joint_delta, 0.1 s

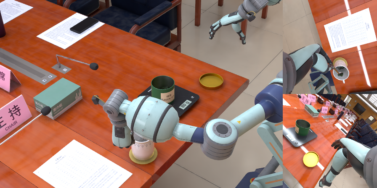R joints 100 40 -89 129 -115 81 -104, 465 -73 965, -1 -1 -100, 97 26 -1, 96, tips 15 -21 117, 21 115 119, 4 116 120, -13 115 117. L joints 72 83 -60 72 97 -101 99, 452 587 945, 21 -73 -65, 24 -60 76, 0, tips 16 -41 123, 17 -53 125, 7 -45 63, -10 -44 56. Torso joints 316. Camera -331 1417 2041, 51 -59 -63, -78 -62 -5

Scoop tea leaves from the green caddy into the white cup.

R499500499500499499500500t500499500i500500500r500499501 L549489475573415474543501t503482492i502518492r500500500
